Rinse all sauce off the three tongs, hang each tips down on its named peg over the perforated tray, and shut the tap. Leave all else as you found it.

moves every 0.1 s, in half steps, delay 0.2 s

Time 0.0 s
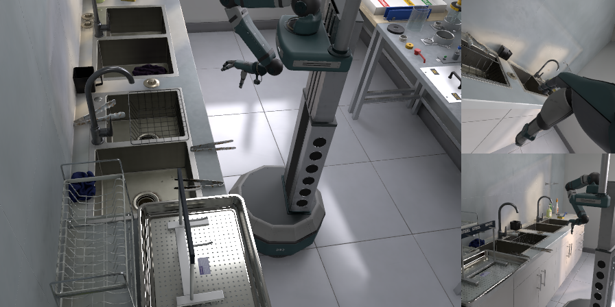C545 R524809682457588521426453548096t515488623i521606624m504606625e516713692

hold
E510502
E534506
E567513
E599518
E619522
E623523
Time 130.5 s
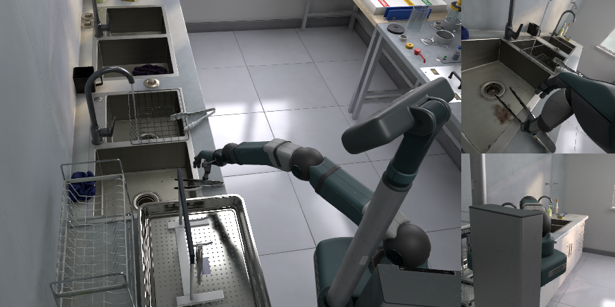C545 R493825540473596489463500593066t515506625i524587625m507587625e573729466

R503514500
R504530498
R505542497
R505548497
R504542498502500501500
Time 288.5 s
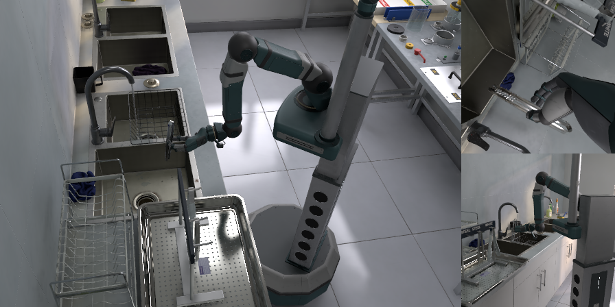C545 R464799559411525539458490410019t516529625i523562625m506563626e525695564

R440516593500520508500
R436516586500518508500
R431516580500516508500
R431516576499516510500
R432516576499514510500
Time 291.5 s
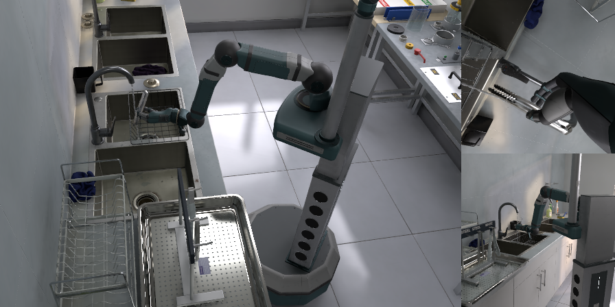C545 R428808612427511568432475431019t516529625i523562625m506563626e514721593

R495500511499502504500
R500500506
R503500503
R504500501
hold
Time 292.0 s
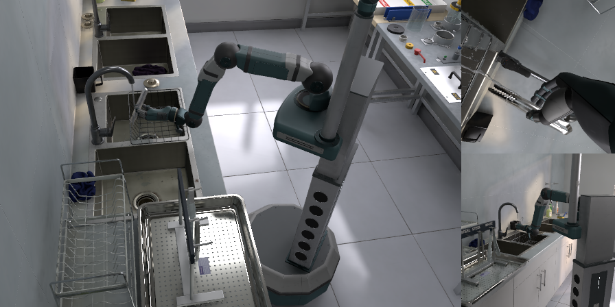C545 R426808616428509569432471433019t516529625i523562625m506563626e514724596

hold
R501498498
hold
hold
R502500501
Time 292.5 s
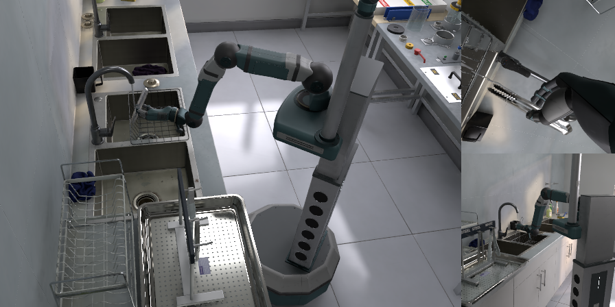C545 R426808615428509569432471433019t516529625i523562625m506563626e514724596

R504500501
R506500502
hold
R503500503
R503500503
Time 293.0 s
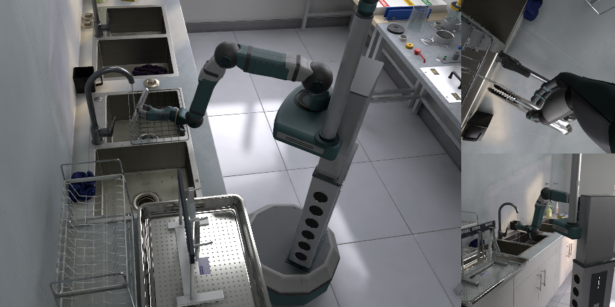C545 R427808616428509569432471433019t516529625i523562625m506563626e514724596

R504500501
hold
hold
R498498499
R499498498
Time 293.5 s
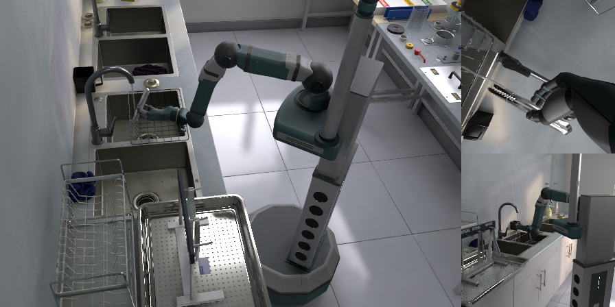C545 R428808616428509569432471433019t516529625i523562625m506563626e514724596

R501498498
R502500501
R503500503
R504500501
R504500501
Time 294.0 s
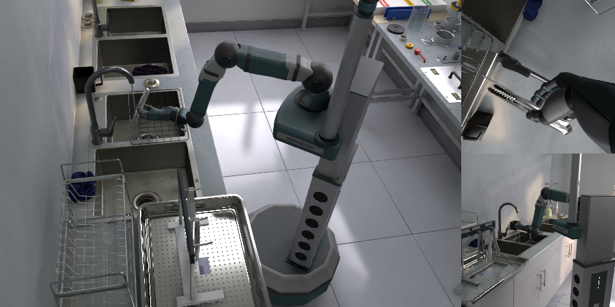C545 R428808616428509569432471433019t516529625i523562625m506563626e514723596

R506500502
hold
R502500501500500500500
hold
hold
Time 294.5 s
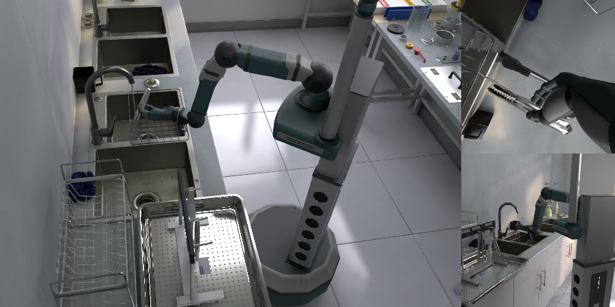C545 R429808616428509569432471433019t516529625i523562625m506563626e514723596

hold
R500498500
hold
R502500501
R504500501
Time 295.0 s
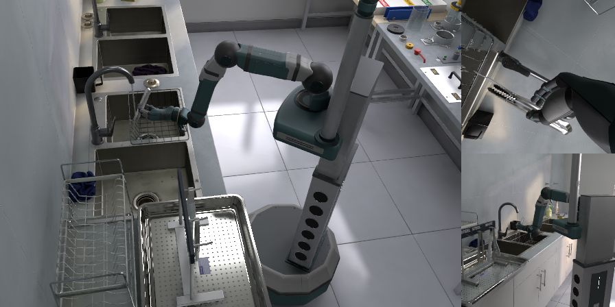C545 R429808616428509569432471433019t516529625i523562625m506563626e514723596

R506500502
R506500502
R506500502
R504500501
hold
